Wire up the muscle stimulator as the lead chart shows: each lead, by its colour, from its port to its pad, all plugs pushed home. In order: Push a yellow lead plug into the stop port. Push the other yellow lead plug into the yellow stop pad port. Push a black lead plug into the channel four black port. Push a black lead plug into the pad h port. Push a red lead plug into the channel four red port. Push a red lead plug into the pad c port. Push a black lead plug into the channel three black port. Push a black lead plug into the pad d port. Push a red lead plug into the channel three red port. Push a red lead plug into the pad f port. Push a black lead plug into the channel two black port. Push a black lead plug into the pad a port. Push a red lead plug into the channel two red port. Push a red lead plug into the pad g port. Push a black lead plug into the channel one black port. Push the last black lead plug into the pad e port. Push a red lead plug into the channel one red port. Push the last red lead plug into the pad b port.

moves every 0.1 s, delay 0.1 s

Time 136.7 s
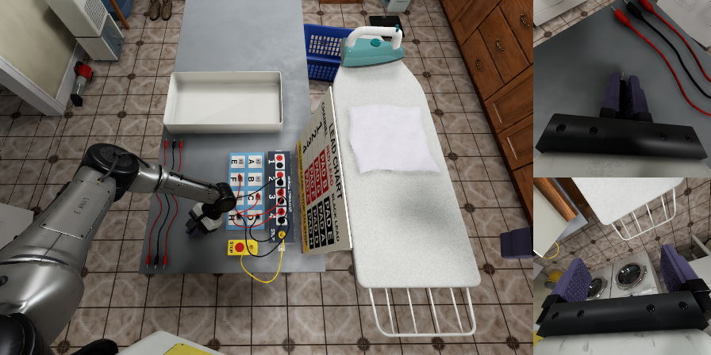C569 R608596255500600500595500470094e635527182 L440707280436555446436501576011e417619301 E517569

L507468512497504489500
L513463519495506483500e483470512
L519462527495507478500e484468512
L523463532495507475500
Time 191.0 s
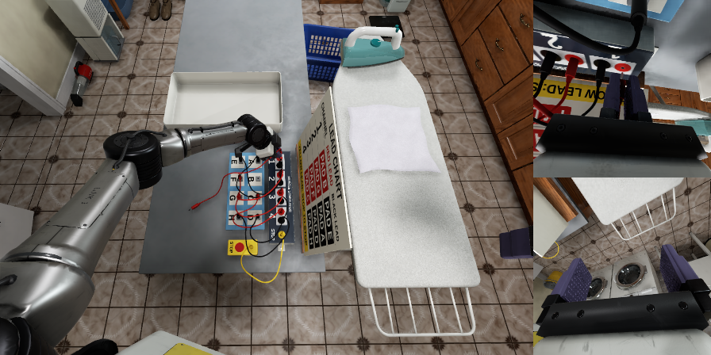C569 R608597256500600500595500470094e635527182 L514695349546589500500500600010e434616306 E517569

L498502499
L498504499
L499505500
L500506500
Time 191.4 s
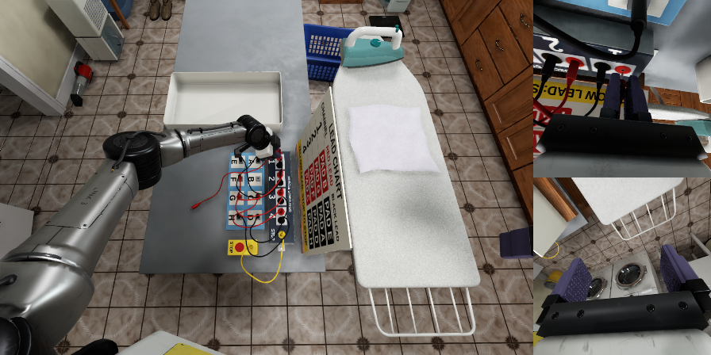C569 R608597256500600500595500470094e635527182 L513696349546589500500500600010e434617306 E517569

L500507500
L500510499
L499512499
L499510499
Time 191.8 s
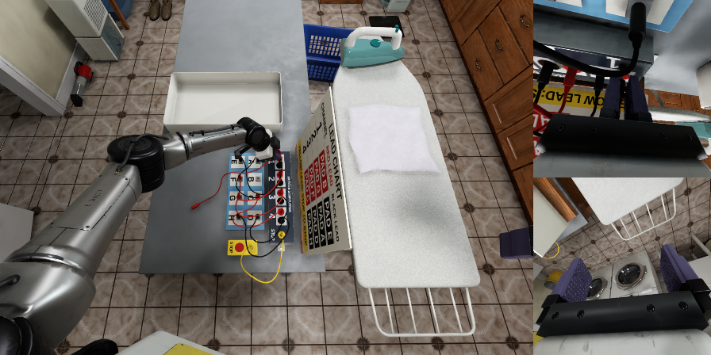C569 R608597256500600500595500470094e635527182 L513699349547588500500500600010e436619305 E517569

L499508499
L499504499
L499501499
L499499499
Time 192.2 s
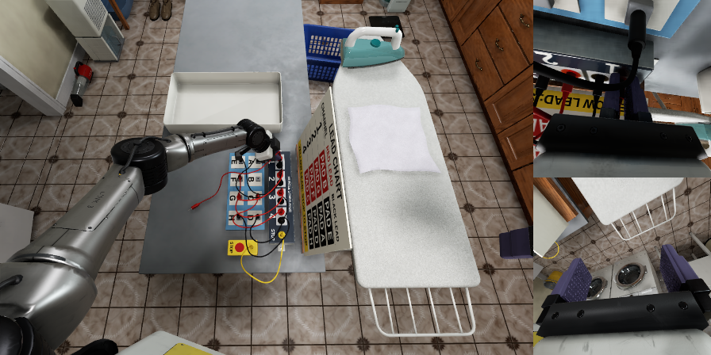C569 R608597256500600500595500470094e635527182 L513700349547588500500500600010e436619304 E517569

hold
hold
L499499499499500500515
L499499499499500500511
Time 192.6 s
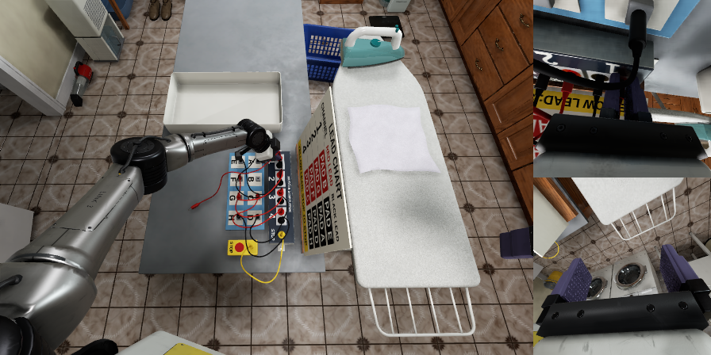C569 R608597256500600500595500470094e635527182 L513700349546589501499500600010e436619304 E517569

hold
hold
hold
hold
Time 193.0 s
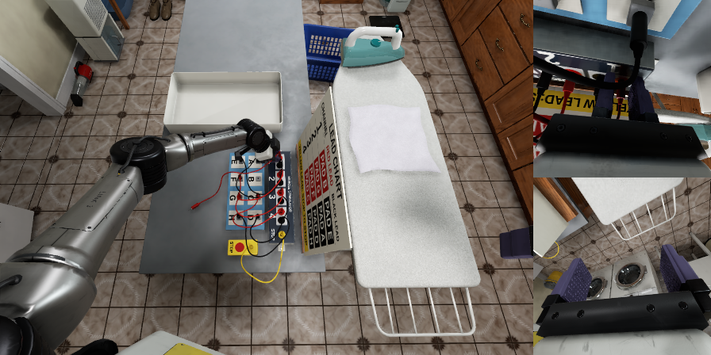C569 R608597256500600500595500470094e635527182 L513700349546589500499500600021e436619305 E517569

L499498500
L496490500e490491505
L491479500e481484509
L485466501499499502500
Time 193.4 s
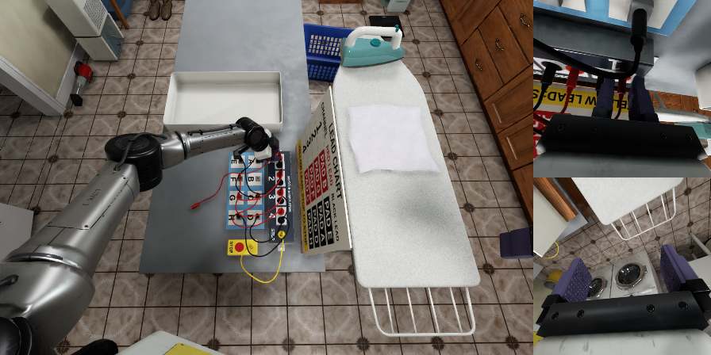C569 R608597256500600500595500470094e635527182 L511695349546589500499500600021e431615307 E517569

L479457499498498506500
L472451495496496513500
L466452490494494519500
L459465481493492523500e479464509
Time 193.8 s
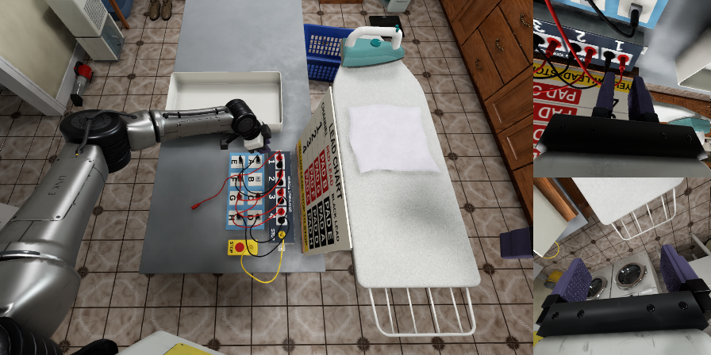C569 R608597256500600500595500470094e635527182 L499675347530595498492504600021e419600312 E517569

L453481473492491525500e482472505
L452496468491490526500e488483502
L454507466491490527500
L457513465491490527500
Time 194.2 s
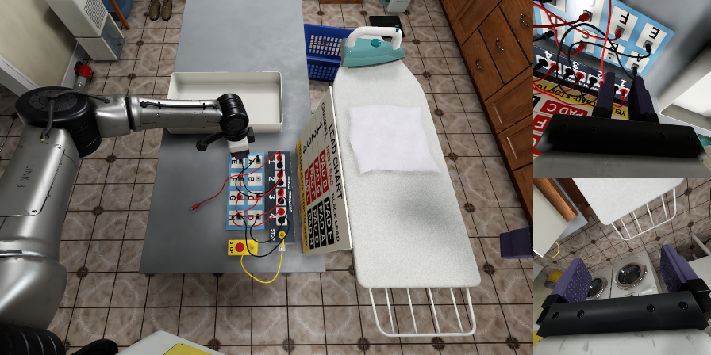C569 R608597256500600500595500470094e635527182 L479671334493599488475510596021e412592313 E517569

L458517466491490527500
L458521467491491527500
L459525468491491527500
L460529470491490526500e512519497
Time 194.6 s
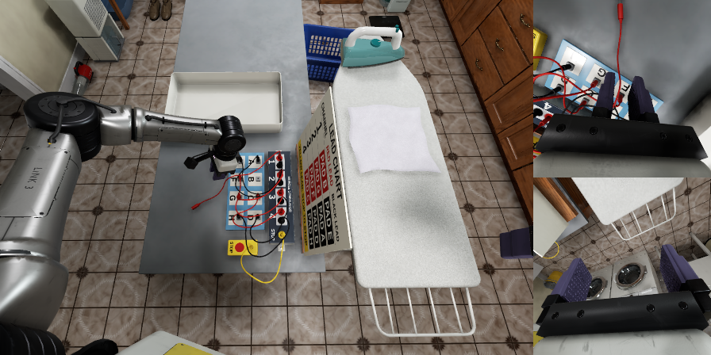C569 R608597256500600500595500470094e635527182 L460680319458587473457508590021e413596312 E517569

L462534472492491525500
L468535478493493521500
L476534483494494517500
L485529490497496510500
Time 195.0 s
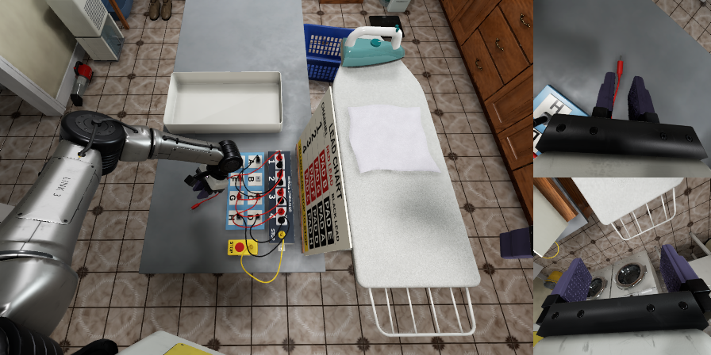C569 R608597256500600500595500470094e635527182 L446695310437565458445501584021e420608309 E517569

L492523495499499504500
L496516498
L499510500
hold
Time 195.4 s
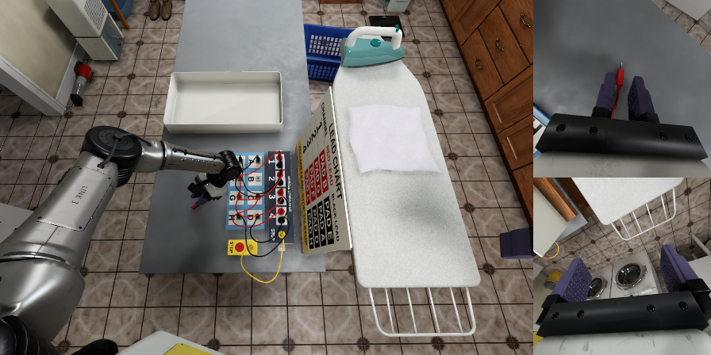C569 R608597256500600500595500470094e635527182 L443703308435562456444500583021e423614306 E517569

L500501500
L500500500
hold
L499501499500500501500
L492504494497499505500
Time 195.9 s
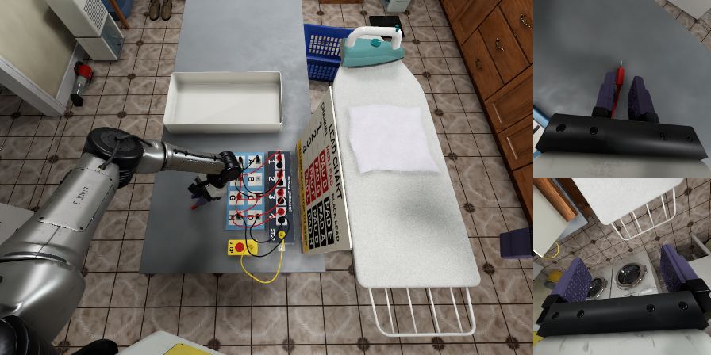C569 R608597256500600500595500470094e635527182 L443703308435563457444500583021e423614306 E517569

L486508489494499508500
L488512490496499506500
L494512495
L498508499
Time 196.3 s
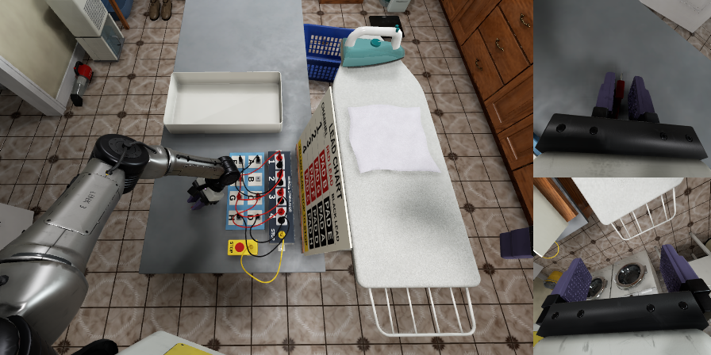C569 R608597256500600500595500470094e635527182 L439707305431554452443500582021e425619304 E517569

L500505501
hold
hold
L500500500500500500478
